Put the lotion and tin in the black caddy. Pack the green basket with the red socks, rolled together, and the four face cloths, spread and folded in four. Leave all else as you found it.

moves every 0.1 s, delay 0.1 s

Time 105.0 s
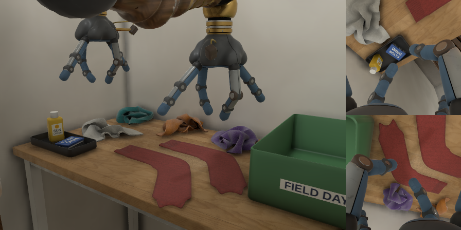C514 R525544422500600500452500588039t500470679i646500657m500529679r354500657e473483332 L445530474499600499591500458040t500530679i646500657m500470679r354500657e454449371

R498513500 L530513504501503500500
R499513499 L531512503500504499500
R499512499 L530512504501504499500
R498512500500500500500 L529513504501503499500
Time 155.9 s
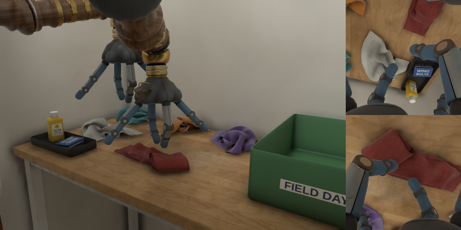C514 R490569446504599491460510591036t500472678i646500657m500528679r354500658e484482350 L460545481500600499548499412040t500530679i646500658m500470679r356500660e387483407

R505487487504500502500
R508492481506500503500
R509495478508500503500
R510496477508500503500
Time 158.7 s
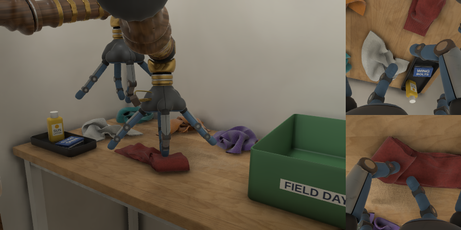C514 R493577444502599485487515598025t500477679i646500657m500522679r357500661e485482352 L460545481500600500548499412040t500530679i646500658m500470679r356500660e387483407

R499508499r497500497
R499504499
hold
hold
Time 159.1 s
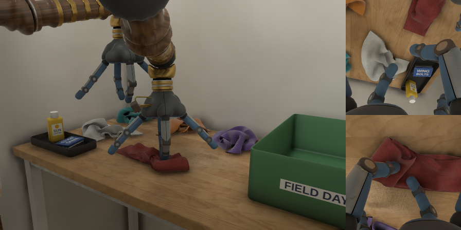C514 R493580444502599486487514598026t500477679i646500657m500523679r354500657e486482353 L460545481500600499548499412040t500530679i646500658m500470679r356500660e387483407

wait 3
R500500498t500503500m500498500
R500500496t500505500m500496500
R500499496m500495500
R500499497t500505500m500495500
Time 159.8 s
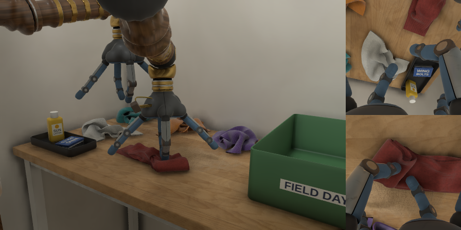C514 R493580443502599486487514598021t500480679i646500657m500521679r354500657e486482353 L460545481500600499548499412040t500530679i646500658m500470679r356500660e387483407

R500500497t500504500m500495500
R500500496t500505500m500495500
R500500496t500505500m500495500
R500500496t500505500m500494500
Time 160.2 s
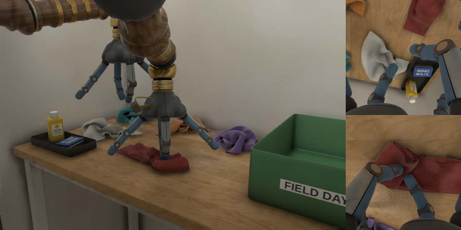C514 R493580442502599486487514598010t500486679i646500657m500515679r354500657e485482351 L460545481500600499548499412040t500530679i646500658m500470679r356500660e387483407

R500500496t500505500m500494500
R500500497t500505500m500494499
R500500498t500505500m500492501
Rt500505500m500491500
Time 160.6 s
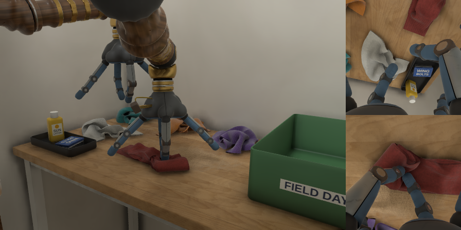C514 R493580441502599486487514598001t500491680i646500657m500511681r354500657e484482350 L460545481500600499548499412040t500530679i646500658m500470679r356500660e387483407

Rt500508496i499500501m500487492r501500501
Rt500516490i494500505m500472484r507500506
Rt500524484i492500506m500462475
Rt500525483i492500506m500460473r508500506
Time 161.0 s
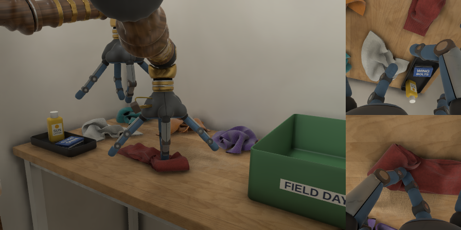C514 R493580440502599486487514598000t500495679i643500660m500507682r357500660e484482350 L460545481500600499548499412040t500530679i646500658m500470679r356500660e387483407

Ri492500506m500459471r508500506
Ri492500505r508500506
Ri492500505r508500505
R500498498i492500505r508500505
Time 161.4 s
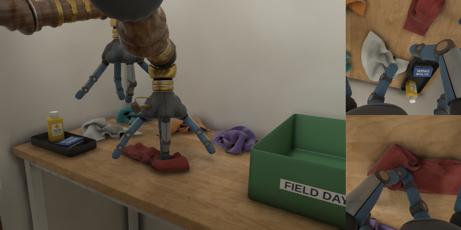C514 R493580440502599486487514598000t500495679i632500668m500507683r367500668e484482350 L460545481500600499548499412040t500530679i646500658m500470679r356500660e387483407

R500496497501500500500i493500504r508500505
R500494496502501500500i493500504r508500505
R500493495503501500500i493500504r509500505
R500491495503501500500i494500503
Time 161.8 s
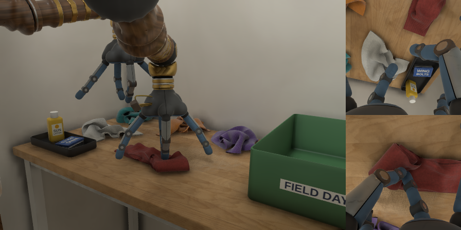C514 R493578440502599488487512598000t500495679i624500672m500507683r377500674e483483348 L460545481500600499548499412040t500530679i646500658m500470679r356500660e387483407

R500490494503501500500i494500503r505500502
R501491493503501500500i495500503r504500501
R501493492503501500500r503500501
R501494491502501500500
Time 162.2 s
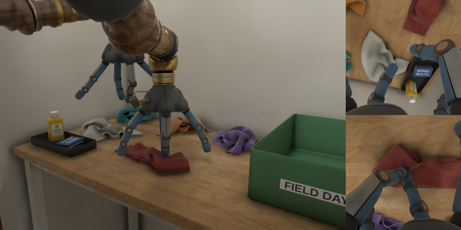C514 R494574437501600493489507599000t500495679i617500676m500507683r384500677e479483342 L460545481500600499548499412040t500530679i646500658m500470679r356500660e387483407

R502495490502502500500
R502496489502502500500
R502496489502502500500t500500499i501500499m500496498r498500499
R502496489502502500500i514500493m500499496r486500493
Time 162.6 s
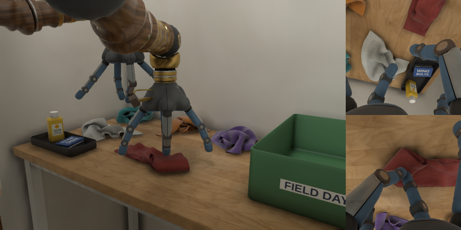C514 R495572433501600496491504600000t500495679i616500677m500507683r385500677e475483336 L460545481500600499548499412040t500530679i646500658m500470679r356500660e387483407

R502496489t500499499i521500488r479500488
R501496490501502500500t500505497i517500490m500491492r483500490
R501497491502502500500t500506497i496500502m500487492r506500503
R501497493t500502499i492500505m500493496r508500505
